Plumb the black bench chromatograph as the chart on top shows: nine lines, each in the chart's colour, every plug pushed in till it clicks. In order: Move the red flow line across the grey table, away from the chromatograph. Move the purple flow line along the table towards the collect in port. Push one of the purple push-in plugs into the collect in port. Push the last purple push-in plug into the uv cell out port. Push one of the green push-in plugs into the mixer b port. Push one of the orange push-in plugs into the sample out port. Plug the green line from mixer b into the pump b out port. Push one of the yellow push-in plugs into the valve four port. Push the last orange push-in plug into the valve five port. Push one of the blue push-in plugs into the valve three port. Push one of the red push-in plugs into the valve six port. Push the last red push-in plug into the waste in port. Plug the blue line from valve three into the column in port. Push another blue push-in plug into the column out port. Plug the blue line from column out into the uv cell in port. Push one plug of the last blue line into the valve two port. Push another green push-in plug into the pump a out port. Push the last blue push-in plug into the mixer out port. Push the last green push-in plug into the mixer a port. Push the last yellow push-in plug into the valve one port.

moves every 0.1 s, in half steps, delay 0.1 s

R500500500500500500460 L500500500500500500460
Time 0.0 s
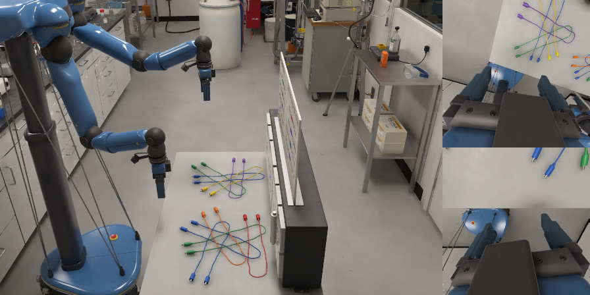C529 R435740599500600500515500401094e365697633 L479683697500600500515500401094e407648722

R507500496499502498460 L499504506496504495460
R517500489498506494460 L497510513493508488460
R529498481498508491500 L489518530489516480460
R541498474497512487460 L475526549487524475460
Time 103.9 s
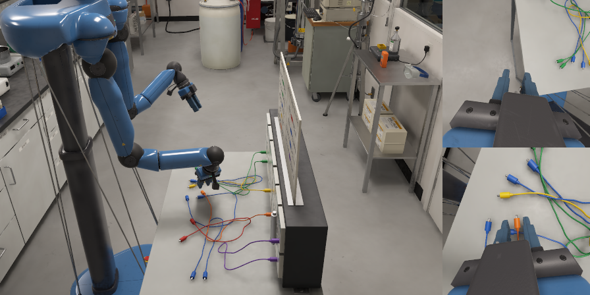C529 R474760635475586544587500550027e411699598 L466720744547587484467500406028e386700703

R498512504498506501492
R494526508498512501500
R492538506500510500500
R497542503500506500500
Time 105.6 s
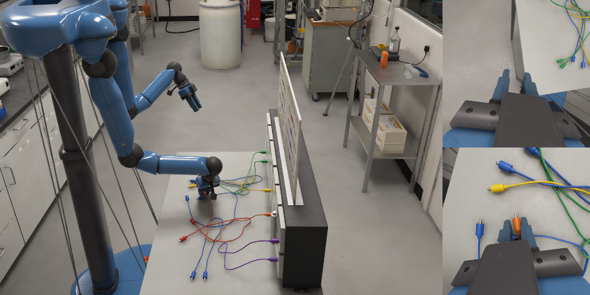C529 R474771634478587545590500543019e411699598 L466720745547587484467500406028e386700703

hold
hold
R500498500
R500484500
R503464500500504500500
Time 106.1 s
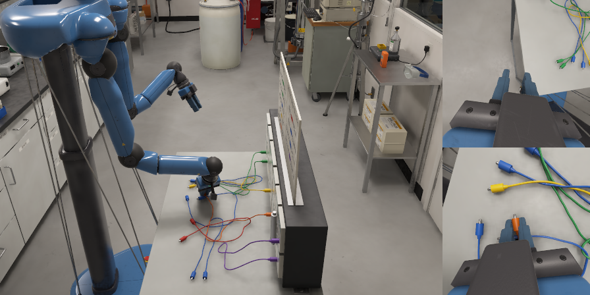C529 R474771634478587545590500543013e411699598 L466720744547587484467500406028e386700703

R511440494494516502500
R521426488487530503500
R535440479481550502500
R548462473477568503500
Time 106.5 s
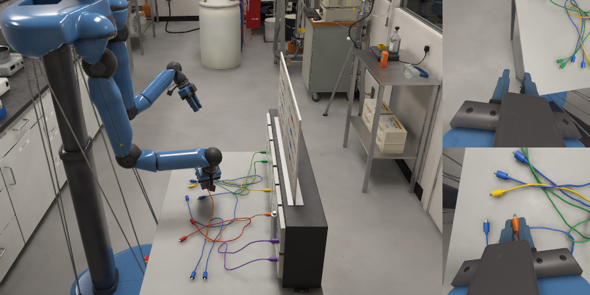C529 R477759633483589543595503531013e408700597 L466720744547587484467500406028e386700703

R554474468478576502500
R556478467482576500500
R557480466485578497500
R559478465488578495500
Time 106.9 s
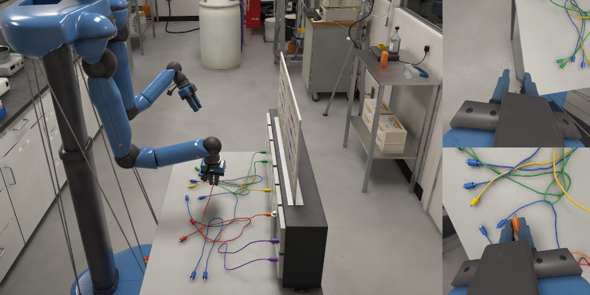C529 R488752626503595532597505476013e408700597 L466720745547587484467500406028e386700703

R558476463492578491500
R559474462497578487500
R562472462500578484500
R566470461503578482500
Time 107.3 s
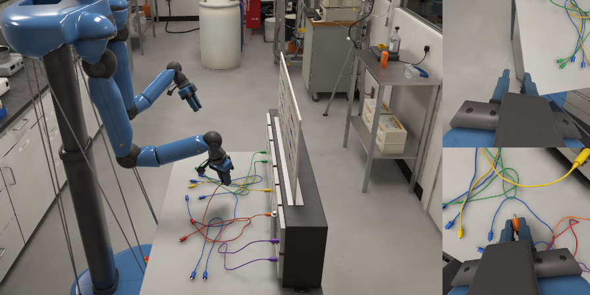C529 R502747618524595518566497425013e409699597 L466720745547587484467500406028e386700703

R571468460508576478500
R579470461511572475500
R588486469510556481500
R590502478507536486500
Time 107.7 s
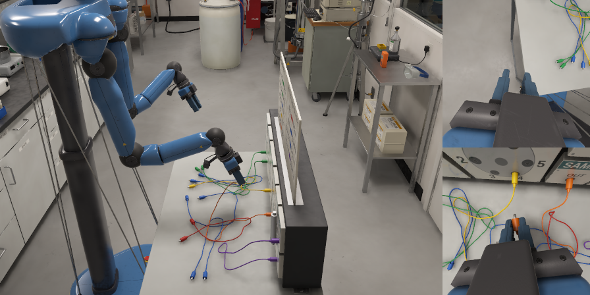C529 R518740609545589503513496401013e413699598 L466720744547587484467500406028e386700703

R571512486504518492500
R545514494
R520508499
hold
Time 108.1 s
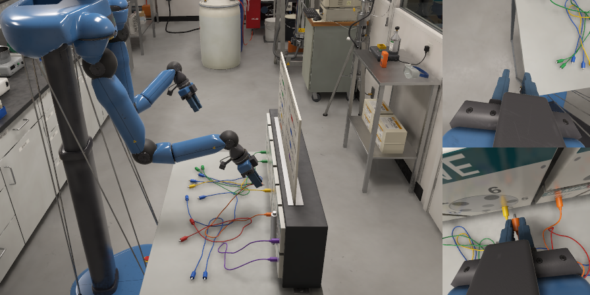C529 R534742606550586497495500400013e424696599 L467720745547587484467500406028e386700703

hold
hold
hold
hold
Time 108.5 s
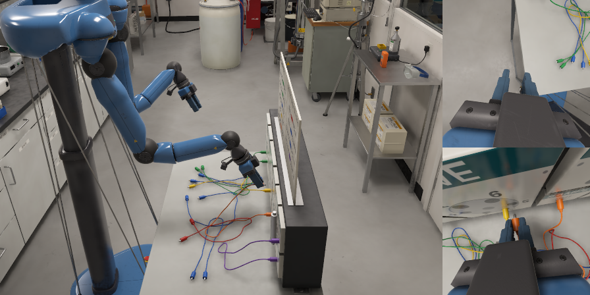C529 R534742606551586498496500400013e425696599 L466720744547587484467500406028e386700703

R508502501
R516504500502500499500
R520502499
R520500499
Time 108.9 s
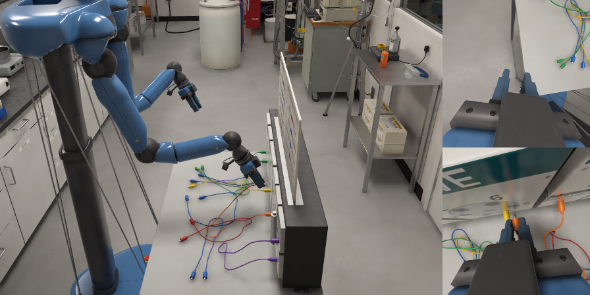C529 R536743606551586498496500400013e427695599 L466720745547587484467500406028e386700703

R520498499498500501500
R520498499500500503500
R523496499501500504500
R530498499500500503500
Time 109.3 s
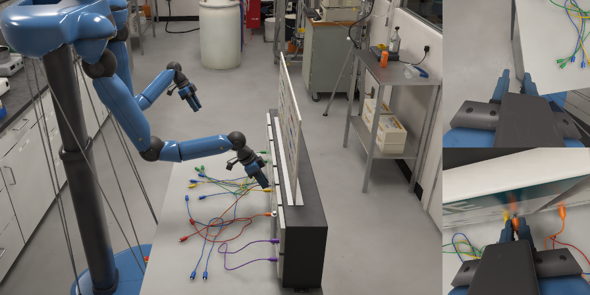C529 R540743606550587498496500400013e431693599 L466720744547587484467500406028e386700703

R527500498
R523500499500500497500
hold
hold
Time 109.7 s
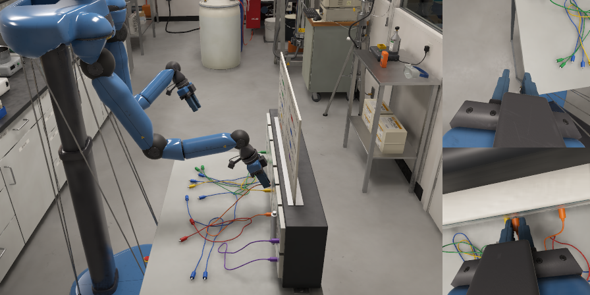C529 R541742606546589498496500400013e435692599 L465720745547587484467500406028e386700703

R513502500500500497500
R504500499
R503500500500500503500
R501498502501500507500
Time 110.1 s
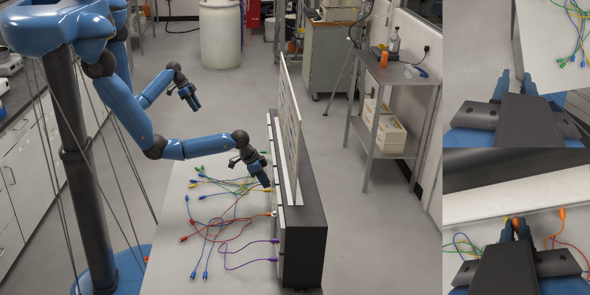C529 R541742606547588498496500400013e434692599 L466720745547587484467500406028e386700703

R506498501501500507500
R510498500501500507500
R517500499
R523500499500500497500
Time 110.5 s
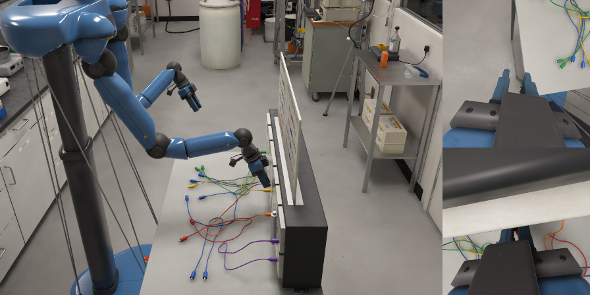C529 R541742606541591498496500400013e438690600 L466720745547587484467500406028e386700703

R524502498500500490500
R524504498499500483500
hold
hold
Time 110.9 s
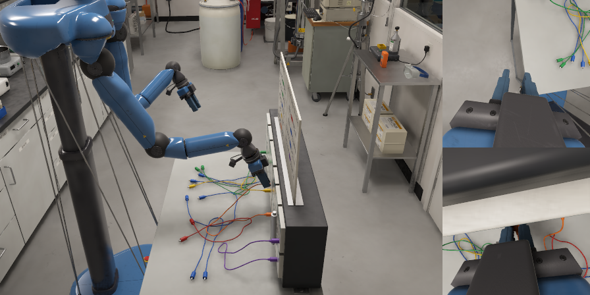C529 R541742606544590498496500400013e436691600 L465720745547587484467500406028e386700703

R523502499501500494500
hold
R523502499499500493500
R514502499499500486500
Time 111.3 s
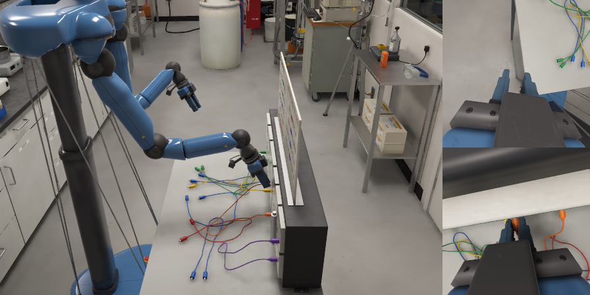C529 R541742606545589498496500400013e436691599 L465720745547587484467500406028e386700703

R506504501499500480500
R503504500500500484500
R503502500501500489500
R506502501499500493500
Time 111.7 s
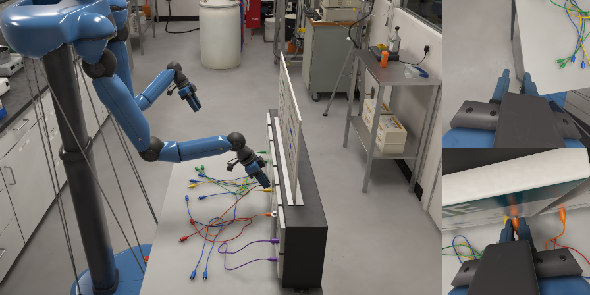C529 R541743606554584498496500400013e430694599 L466720744547587484467500406028e386700703

R510502500499500496500
R517502499
R523502499
R524500498501500502500
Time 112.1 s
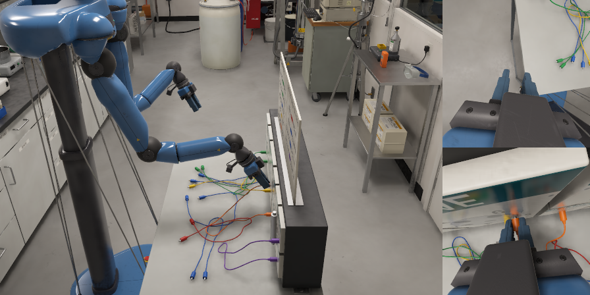C529 R541743606556583498496500400013e429694599 L466720745547587484467500406028e386700703

R517500499502500506500
R516500500501500504500
hold
hold
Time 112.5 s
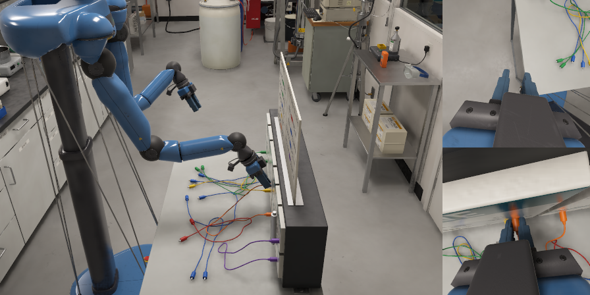C529 R542743606553585498496500400013e432693599 L466720745547587484467500406028e386700703

R509500498
R504500499500500497514
R503500500
hold
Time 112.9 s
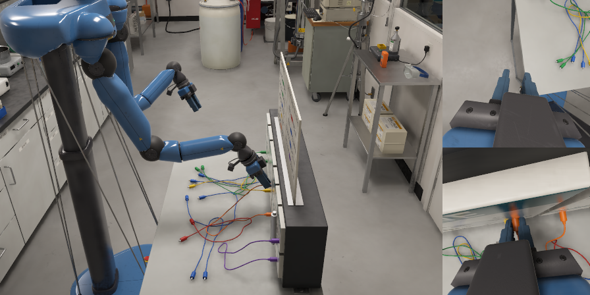C529 R542743606553585498496500400013e431693599 L466720745547587484467500406028e386700703

hold
hold
R503502497
R502500499
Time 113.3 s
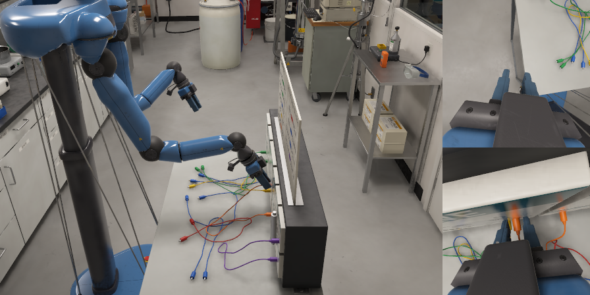C529 R542742606553585498496500400027e431693599 L466720745547587484467500406028e386700703

R489492499
R472480500499500498500
R441464497500498500500
R411450490500494503500
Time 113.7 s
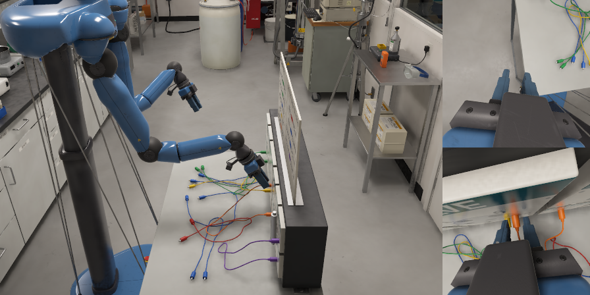C529 R539740606554584498496500400027e428695599 L467720744547587484467500406028e386700703

R393454471498486507500
R387464453498478510500
R388474437500470513500
R393480427502464512500
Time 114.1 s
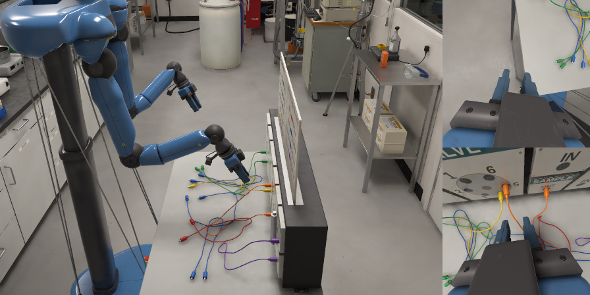C529 R517731600550586502506499400027e410699596 L466720745547587483467500406028e386700703

R398478421501462507500
R403474420503462503500
R415472422502464499500
R432472429501470494500
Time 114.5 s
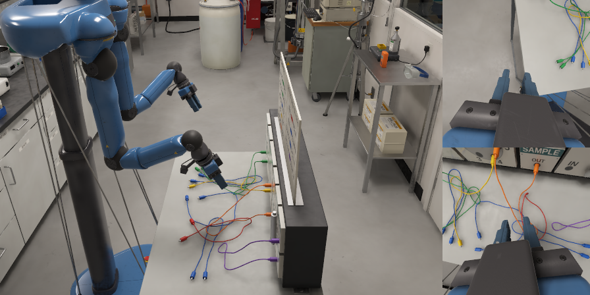C529 R494725582543589517534502406027e397700596 L466720744547587484467500406028e386700703

R454478450501478494500
R475486469500486497500
R489494483
R498498494500498500500
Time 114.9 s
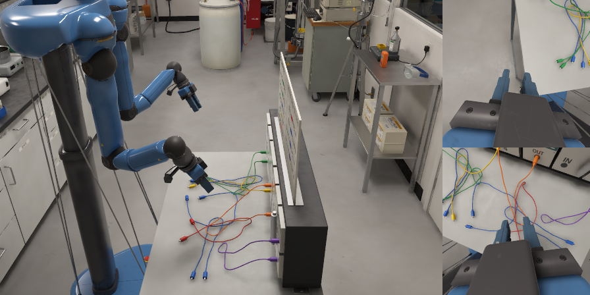C529 R483720571543587525550500413027e396700596 L466720745547587484467500406028e386700703

R500500500
hold
hold
hold
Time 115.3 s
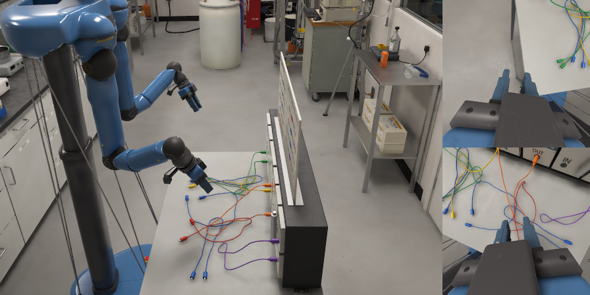C529 R483720570543587525550500414027e396700596 L466720745547587484467500406028e386700703

R500504500 L500504500
R500516500e500516500 L500516500e500516500
R500530500e500534500 L500530500e500534500
R500542500e500542500 L500542500e500542500
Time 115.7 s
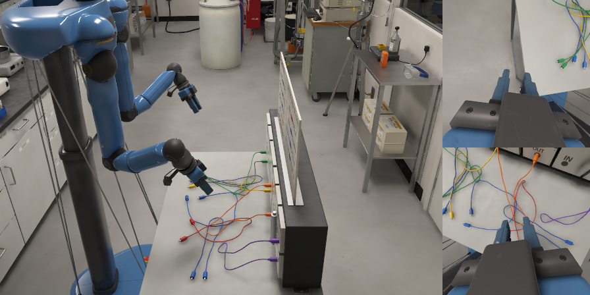C529 R483723570543587525550501414027e396701596 L466723744547587484467500406028e386701703

R500552500e497542503 L501552502e497542497
R500550500e497540503 L500550500e497540497
R500538500e500540500 L500538500e499540498
R500536500e500540500 L500536500e500540500
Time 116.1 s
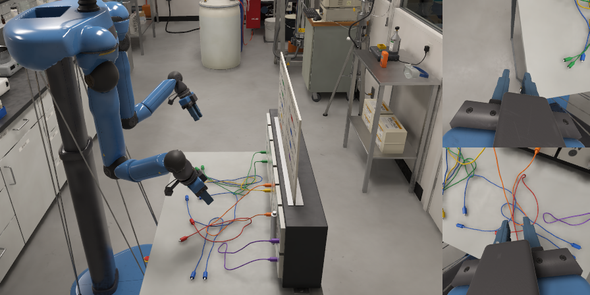C529 R483735570543587525550501414027e396713596 L466735745547587484467500406028e385713702

R500538500e500540500 L500538500e500540500
R500538500e500540500 L500538500e500540500
R500528500e503540497 L500528500e503540503
R500512500e505526496 L500512500e503526503
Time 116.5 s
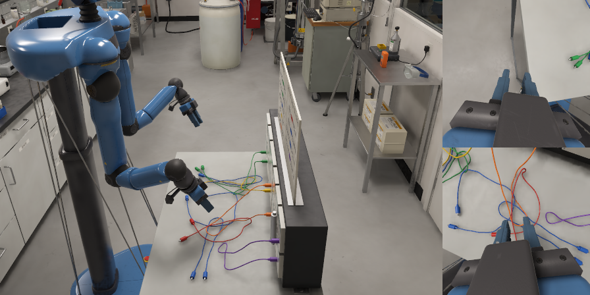C529 R483742570543587525550501414027e396720596 L466742745547587484467500406028e385720703

hold
R499500498
R499502498
hold
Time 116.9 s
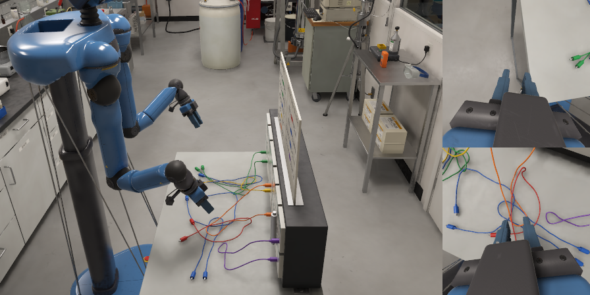C529 R483743570543587525550500414027e396723596 L466743745547587484467500406028e386723703

L499502498
L501502486500506500500
L503502469503514500500
L504502439507528499500
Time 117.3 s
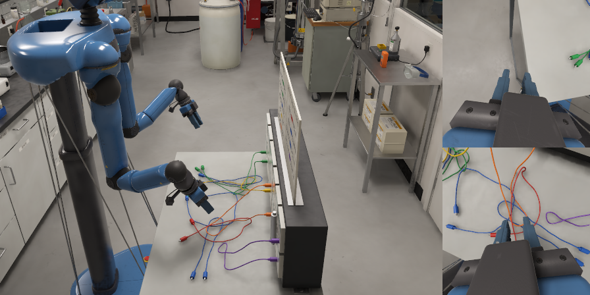C529 R483743570543587525550500414027e396723596 L467743742546587482463501407028e386723703

L506502410508544501500
L508504384511558501500
L509506366512568498500
L505508356512576498500
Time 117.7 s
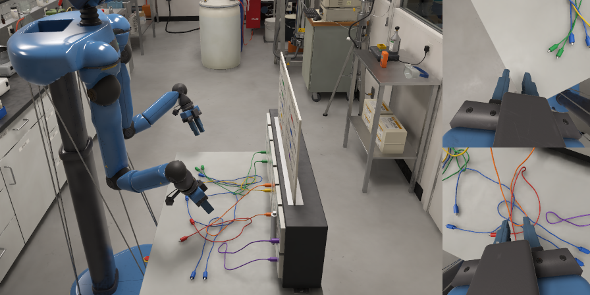C529 R483743570543587525550500414027e396723596 L468744721538589474432507427028e382723701

L503508355513580497500
L504508357512584495500
L505508358509586495500
L507510357508586494500
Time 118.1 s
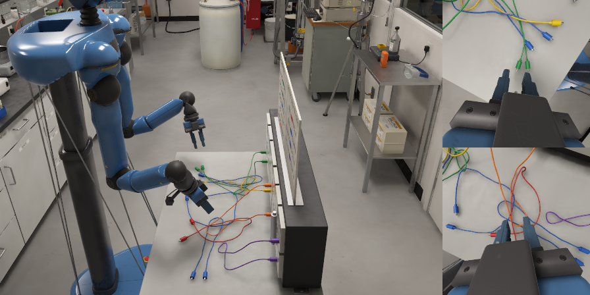C529 R483743570543587525550500414027e396723596 L469746689520591465403514481028e383723703

L509514360506584495500
L512516361506584498500
L515518361506582501500
L514522366504580507500
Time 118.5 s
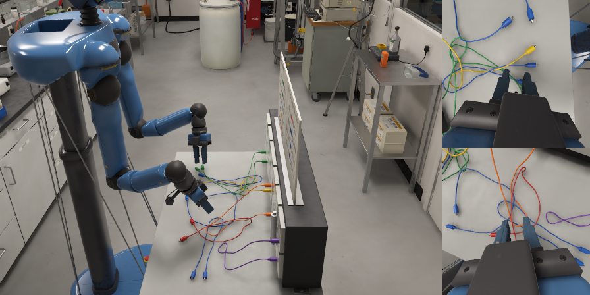C529 R483743570543587525550500414027e396723596 L472750658499594465412516544028e398722700

L515528374503578516500
L510528396498568523500
L503526425496552529500
L498524450494536531500
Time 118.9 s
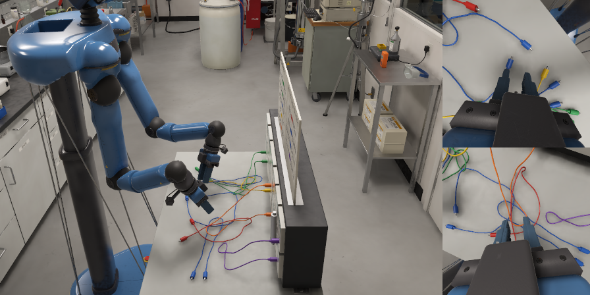C529 R483743570543587525550500414027e396723596 L474756633468591474447505584028e420715686

L497516474492520528500
L496510493494508521500
L497504500496502511500
hold
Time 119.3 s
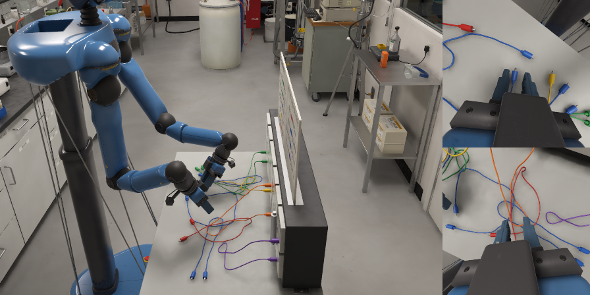C529 R483743570543587525550500414027e396723596 L473760627448582476459500591028e433706679

hold
hold
L502514499502502499500
L500530497502504499500
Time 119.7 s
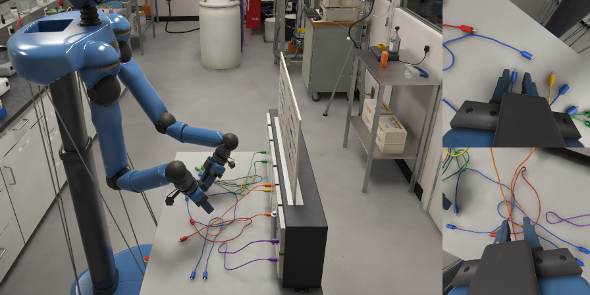C529 R483743570543587525550500414027e396723596 L473760627448582476459500591028e433706679

L499538498
L500540500
L500534500
L500524500502500499472
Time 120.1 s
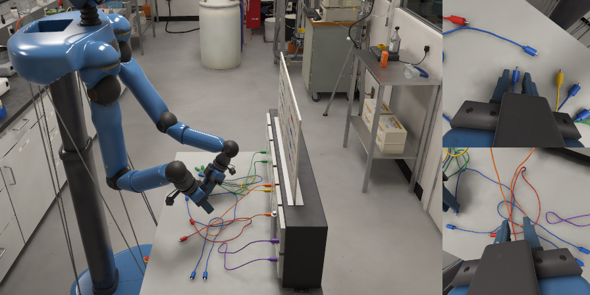C529 R483743570543587525550500414027e396723596 L473768627447582477460500592028e435705677

L500512500
hold
hold
hold
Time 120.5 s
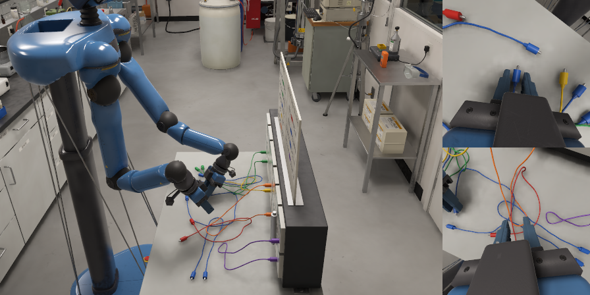C529 R483743570543587525550500414027e396723596 L473771627448582478460499592018e435704677

hold
L500498500499500498500
L503488500501502492500
L506476498506500482500
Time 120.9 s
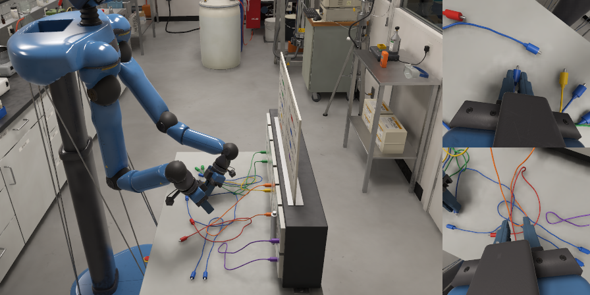C529 R483743570543587525550501414027e396723596 L473770627449583478460500592014e435704677

L512456495514490470500
L519442495522476464500
L526450494525454467500
L535466495524434472500
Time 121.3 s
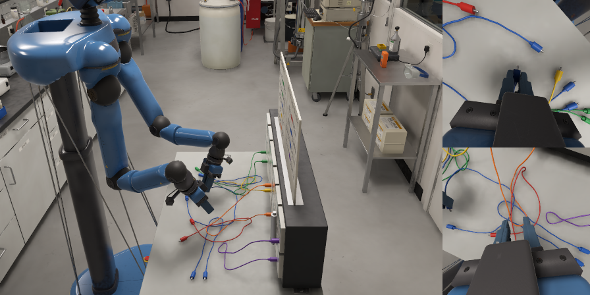C529 R483743570543587525550500414027e396723596 L477760626472595484448499586014e427709678

L540480495518424478500
L544488497513422481500
L544492497509422482500
L544490497505420481500
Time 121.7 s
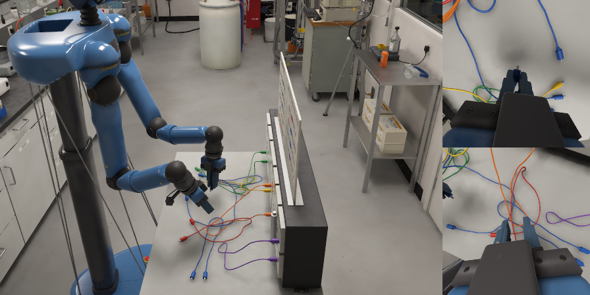C529 R483743570543587525550500414027e396723596 L486756625497599488410502543014e423711678

L544490500500420482500
L544492500495420481500
L547492500490420482500
L547490500488422482500
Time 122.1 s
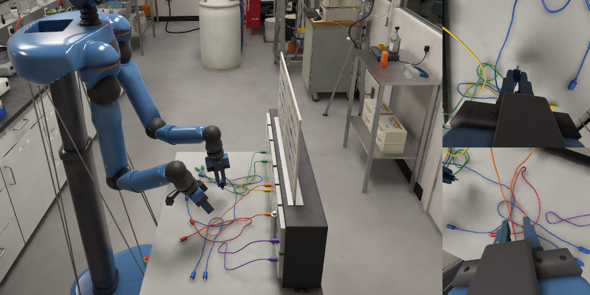C529 R483743570543587525550500414027e396723596 L496754625517598492403516482014e423711677

L550488501483422480500
L550486501479422478500
L550486501477424478500
L552486501472426479500
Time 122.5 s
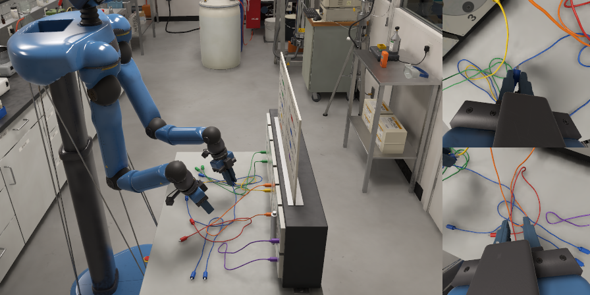C529 R483743570543587525550500414027e396723596 L507752625537593495434522428014e423711676

L560486500468430477500
L567488499465434477500
L578500498469446481500
L587510496477460485500
